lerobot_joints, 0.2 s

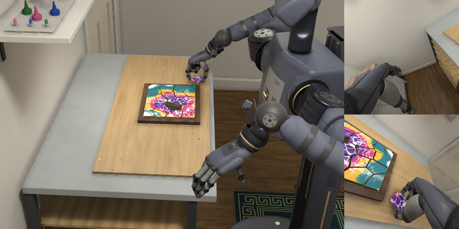R joints 78 136 -105 133 54 -35 42, 242 -535 868, -1 0 -100, 88 -47 -1, 29, tips 15 16 124, 15 77 125, 6 44 74, -10 40 66, -22 40 59. L joints 109 94 -80 128 86 -82 34, 421 385 1079, 0 0 -100, -100 0 0, 96, tips 15 12 123, 21 -106 124, 4 -106 125, -13 -107 122, -28 -104 102. Torso joints 646. Base. Camera 726 1244 1867, -17 -82 -54, -98 20 1
{"right_j1.pos": 78.4, "right_j2.pos": 136.2, "right_j3.pos": -105.3, "right_j4.pos": 132.6, "right_j5.pos": 54.4, "right_j6.pos": -35.5, "right_j7.pos": 42.0, "right_grip.pos": 30, "right_thumb_x.pos": 14.6, "right_thumb_y.pos": 16.1, "right_thumb_z.pos": 124.2, "right_index_x.pos": 14.9, "right_index_y.pos": 76.7, "right_index_z.pos": 125.5, "right_middle_x.pos": 6.3, "right_middle_y.pos": 43.8, "right_middle_z.pos": 74.0, "right_ring_x.pos": -10.1, "right_ring_y.pos": 40.1, "right_ring_z.pos": 65.8, "right_little_x.pos": -21.6, "right_little_y.pos": 39.6, "right_little_z.pos": 59.1, "left_j1.pos": 108.5, "left_j2.pos": 93.9, "left_j3.pos": -79.9, "left_j4.pos": 127.7, "left_j5.pos": 85.5, "left_j6.pos": -82.2, "left_j7.pos": 34.2, "left_grip.pos": 100, "left_thumb_x.pos": 15.0, "left_thumb_y.pos": 12.0, "left_thumb_z.pos": 123.1, "left_index_x.pos": 21.1, "left_index_y.pos": -105.7, "left_index_z.pos": 124.2, "left_middle_x.pos": 4.0, "left_middle_y.pos": -106.2, "left_middle_z.pos": 125.3, "left_ring_x.pos": -12.5, "left_ring_y.pos": -106.9, "left_ring_z.pos": 121.5, "left_little_x.pos": -28.1, "left_little_y.pos": -104.4, "left_little_z.pos": 102.2, "t1.pos": 646.2, "forward.pos": 0.0, "left.pos": 0.0, "turn_left.pos": 0.0}

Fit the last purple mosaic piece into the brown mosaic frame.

{"right_j1.pos": 76.9, "right_j2.pos": 136.9, "right_j3.pos": -102.4, "right_j4.pos": 133.2, "right_j5.pos": 57.4, "right_j6.pos": -35.9, "right_j7.pos": 40.6, "right_grip.pos": 14, "right_thumb_x.pos": 15.6, "right_thumb_y.pos": 26.8, "right_thumb_z.pos": 123.1, "right_index_x.pos": 15.9, "right_index_y.pos": 66.6, "right_index_z.pos": 124.5, "right_middle_x.pos": 6.3, "right_middle_y.pos": 43.8, "right_middle_z.pos": 71.0, "right_ring_x.pos": -10.1, "right_ring_y.pos": 40.1, "right_ring_z.pos": 62.8, "right_little_x.pos": -20.6, "right_little_y.pos": 39.6, "right_little_z.pos": 56.1, "left_j1.pos": 108.5, "left_j2.pos": 94.0, "left_j3.pos": -79.9, "left_j4.pos": 127.7, "left_j5.pos": 85.5, "left_j6.pos": -82.1, "left_j7.pos": 34.1, "left_grip.pos": 100, "left_thumb_x.pos": 15.0, "left_thumb_y.pos": 12.0, "left_thumb_z.pos": 123.1, "left_index_x.pos": 21.1, "left_index_y.pos": -105.6, "left_index_z.pos": 124.2, "left_middle_x.pos": 4.0, "left_middle_y.pos": -106.2, "left_middle_z.pos": 125.3, "left_ring_x.pos": -12.6, "left_ring_y.pos": -106.9, "left_ring_z.pos": 121.5, "left_little_x.pos": -28.2, "left_little_y.pos": -104.4, "left_little_z.pos": 102.2, "t1.pos": 646.3, "forward.pos": 0.0, "left.pos": 0.0, "turn_left.pos": 0.0}
